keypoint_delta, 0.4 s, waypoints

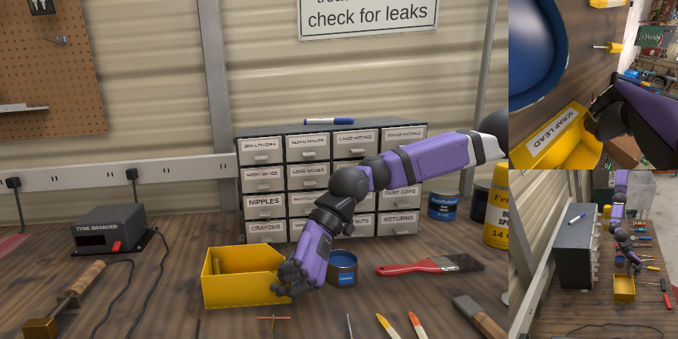R 19 358 459, -80 57 18, 2 32 -95, 1, tips 17 39 122, 23 58 122, 7 53 122, -8 28 64, -17 31 56. Camera 403, -2 27 96, 100 8 0

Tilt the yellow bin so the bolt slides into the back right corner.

R505466502499489535500512467t499478500i501522501m500522500r500502510l500500510
